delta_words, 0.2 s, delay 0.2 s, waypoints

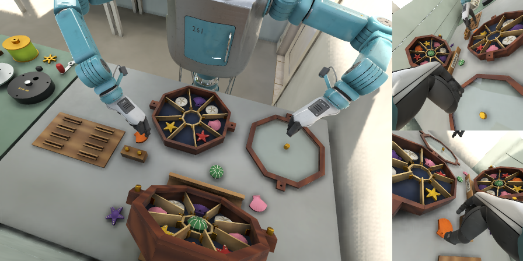R -154 570 366, 0 100 0, 79 0 -61, 37, tips 15 11 124, 15 82 125, 6 44 74. L 334 496 330, 0 100 0, 87 0 50, 0, tips 21 -44 81, 17 -47 124, 6 -44 74. Base. Camera 629, 6 84 54, 100 -7 0

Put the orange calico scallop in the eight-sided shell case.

R down 10 tipaway 0 open 1t500500500i500500500m500500500 L right 0 tipaway 0t500500500i500498501m500500500 B500500500
